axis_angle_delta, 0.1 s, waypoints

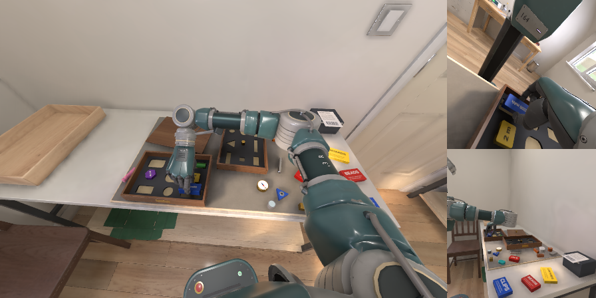R 382 30 60, -21 8 -97, -92 32 23, 15, tips 15 26 124, 15 66 125, 7 45 63, -10 43 56, -22 42 51. Base. Head -14 49. Camera 130 -21 514, 63 -16 -76, -25 -97 0

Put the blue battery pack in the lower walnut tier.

position: 0.0 0.0 -0.3; rotation: -0.19 -0.91 0.36 0.9; gripper: 0.1; thumb: 0.1 1.7 -0.4; index: 0.3 -1.7 -0.5; middle: 0.0 -0.1 0.1; ring: 0.0 0.0 0.0; little: 0.0 0.0 0.0
base: 0.0 0.0 0.0
head: 0.1 0.0
